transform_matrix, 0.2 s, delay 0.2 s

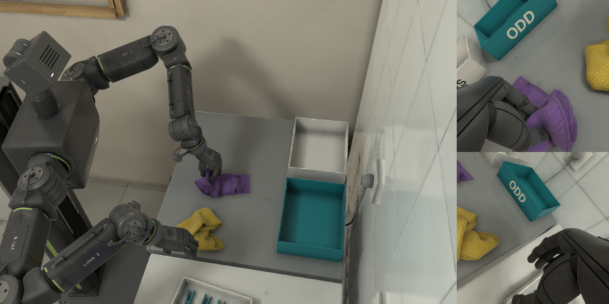R 419 -322 132, 0 0 -100, 99 15 0, 44, tips 12 11 104, 18 67 105, 3 68 106, -10 68 102, -23 70 92. L 474 -23 50, -18 -1 -98, -96 22 18, 5, tips 14 -27 105, 18 -45 106, 3 -44 106, -11 -39 103, -23 -40 92. Base. Camera 617 -899 1160, -5 66 -75, 100 1 -6
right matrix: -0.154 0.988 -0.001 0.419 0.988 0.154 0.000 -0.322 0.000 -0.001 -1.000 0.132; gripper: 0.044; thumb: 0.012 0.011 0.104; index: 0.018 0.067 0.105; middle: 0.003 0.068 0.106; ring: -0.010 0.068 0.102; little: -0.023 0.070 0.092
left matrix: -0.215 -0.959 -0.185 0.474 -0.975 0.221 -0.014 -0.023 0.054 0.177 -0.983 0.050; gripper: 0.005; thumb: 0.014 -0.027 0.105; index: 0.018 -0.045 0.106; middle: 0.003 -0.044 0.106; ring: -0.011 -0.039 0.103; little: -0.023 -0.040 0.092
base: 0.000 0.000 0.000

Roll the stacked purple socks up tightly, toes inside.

right matrix: -0.154 0.988 -0.002 0.419 0.988 0.154 0.000 -0.322 0.000 -0.002 -1.000 0.132
left matrix: -0.164 -0.851 -0.500 0.480 -0.984 0.177 0.022 -0.020 0.070 0.495 -0.866 0.058; gripper: 0.000; thumb: 0.015 -0.045 0.099; index: 0.017 -0.035 0.102; middle: 0.004 -0.039 0.104; ring: -0.011 -0.038 0.102; little: -0.023 -0.041 0.092
